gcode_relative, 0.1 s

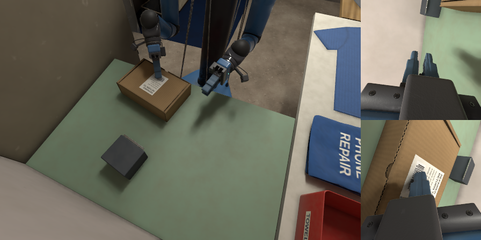R 453 -78 93, 59 41 -70, 57 40 72, 0. L 482 157 149, 95 -23 -21, -20 5 -98, 13. Base. Camera 897 267 702, -41 -23 -88, -44 90 -2

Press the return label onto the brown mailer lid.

T1 G91 G1 X2.9 Y0.2 Z2.8 A0.4 B0.4 C0.0 S0.9
